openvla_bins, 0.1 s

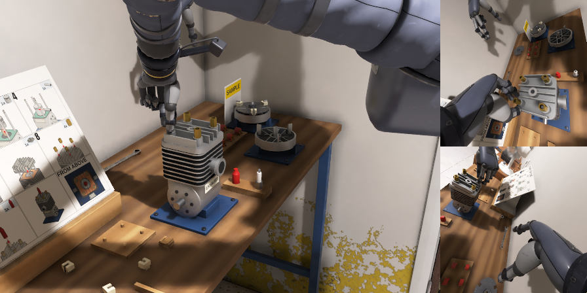R -110 -259 1244, 1 91 42, -69 32 -65, 96, tips 15 -12 123, 24 104 125, 7 106 125, -10 40 66, -21 39 59. L -102 -48 968, 1 91 42, 18 41 -89, 19, tips 15 -30 124, 24 -64 126, 6 -64 125, -10 -40 66, -22 -39 59. Base. Camera 1380, -1 -91 -42

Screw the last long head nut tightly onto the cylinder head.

128 128 128 128 128 128 255 128 128 128 128 128 128 128 128 128 128 128 128 128 128 128 128 128 128 129 112 121 49 128 128 128 128 128 128 128 128 128 128 128 128 128 128 128 128 128 128
